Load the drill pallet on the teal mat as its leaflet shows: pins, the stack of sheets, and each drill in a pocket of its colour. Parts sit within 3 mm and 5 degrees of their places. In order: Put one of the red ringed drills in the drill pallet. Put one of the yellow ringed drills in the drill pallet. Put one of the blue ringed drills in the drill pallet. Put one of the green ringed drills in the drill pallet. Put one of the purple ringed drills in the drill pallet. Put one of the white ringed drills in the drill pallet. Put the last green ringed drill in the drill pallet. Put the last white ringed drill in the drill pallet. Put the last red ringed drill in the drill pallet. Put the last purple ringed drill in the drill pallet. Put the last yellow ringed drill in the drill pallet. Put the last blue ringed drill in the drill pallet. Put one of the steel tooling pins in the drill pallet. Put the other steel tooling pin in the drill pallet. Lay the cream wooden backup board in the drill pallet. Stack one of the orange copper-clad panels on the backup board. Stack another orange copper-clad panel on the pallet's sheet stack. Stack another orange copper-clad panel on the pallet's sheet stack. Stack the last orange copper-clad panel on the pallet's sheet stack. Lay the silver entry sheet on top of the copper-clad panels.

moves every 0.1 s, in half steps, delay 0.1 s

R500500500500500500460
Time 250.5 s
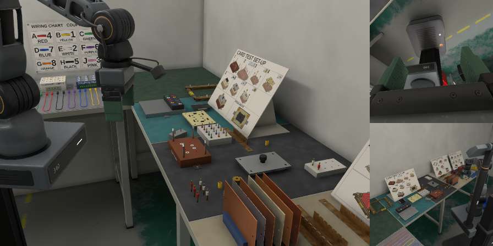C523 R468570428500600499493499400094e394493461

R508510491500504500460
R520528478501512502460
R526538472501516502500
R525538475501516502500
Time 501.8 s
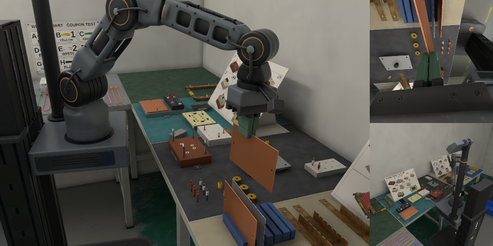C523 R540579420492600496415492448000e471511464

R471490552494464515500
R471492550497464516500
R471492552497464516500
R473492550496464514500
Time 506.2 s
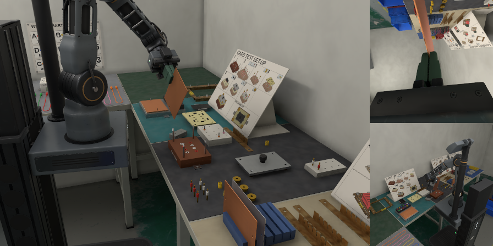C523 R494574515543556429583505555000e433493498

R486504539484466508500
R486504539482466510500
R486504539482466510500
R487504536484468510500
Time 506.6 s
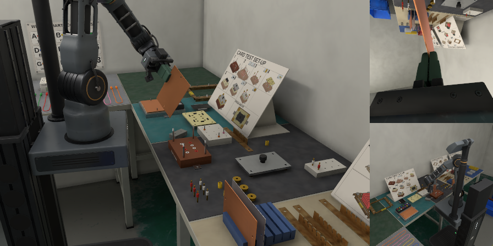C523 R491575522555551434569516571000e432493500

R491502524491478505500
hold
hold
hold
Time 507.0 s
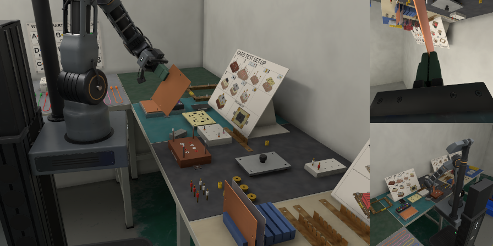C523 R489575527564549440556525579000e432493501

hold
R493502517492488503500
R488504534486474507500
R481506544479466507500
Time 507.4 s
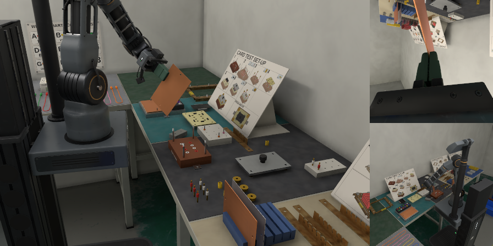C523 R489576529566548442551528581000e432493501

R482506546478466503500
R482506546475468502500
R483506548476468504500
R481508549476468504500
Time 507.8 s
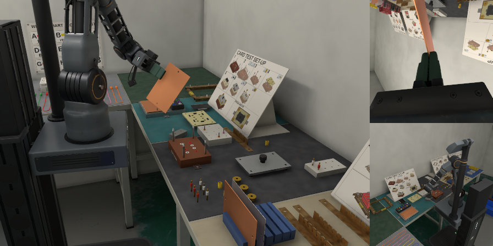C523 R485577539578541452530543585000e431494506

R480508547477468501500
R480510547477468501500
R481508549478470503500
R481508549476468504500
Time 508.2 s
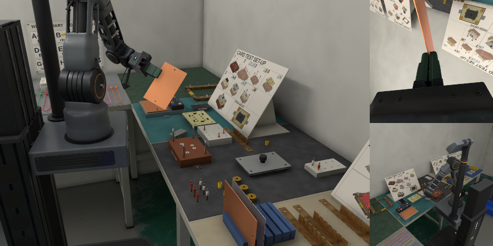C523 R480579550587535466507559580000e430496514

R479510549475468502500
R478510552477470500500
R477512556476472498500
R476512559473470496500
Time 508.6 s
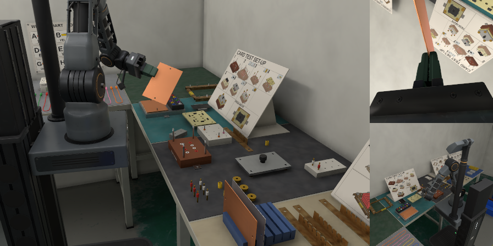C523 R475581562593530480491573568000e427498520

R475514562473470494500
R473514562473470494500
R473516562473472494500
R472514560475472494500
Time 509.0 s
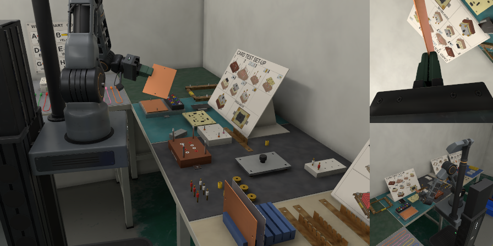C523 R470584575597524495481585549000e424503529

R474514560475472494500
R471518565474472492500
R469520570473472490500
R468522572473474488500
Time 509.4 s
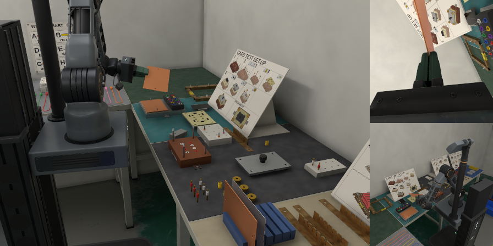C523 R463588588598519511479594527000e420508536

R466522573475474488500
R469526570474474486500
R469532565474474486500
R477548556479478488500
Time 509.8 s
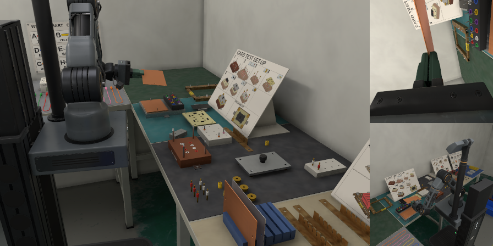C523 R457593601596513524485599508000e417514543

R483564548484482491500
R493586534490488495500
R501602521
R507600508
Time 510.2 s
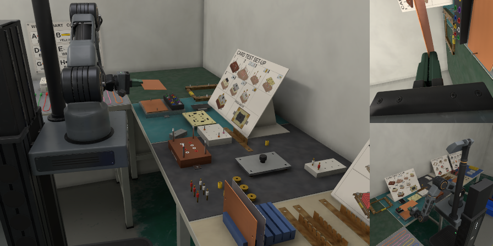C523 R454611611594511533490599496000e414530555

R508590504
R504566501
R502544499
R499522498
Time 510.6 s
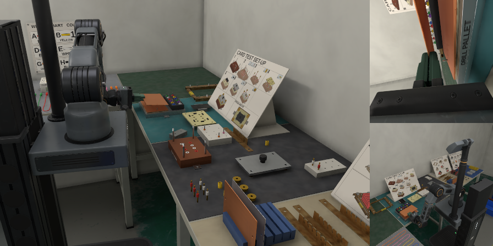C523 R455625611594511533490599496000e414542561

R500510500
hold
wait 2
R499500498
R499502498
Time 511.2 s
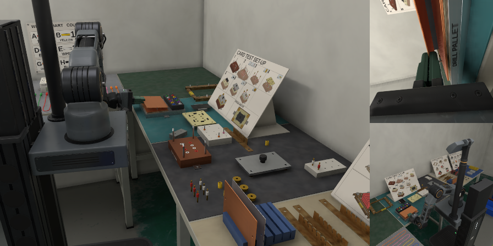C523 R455627611594511533490599496000e414543562

R497504499
R498506501
R500510500
R502510499
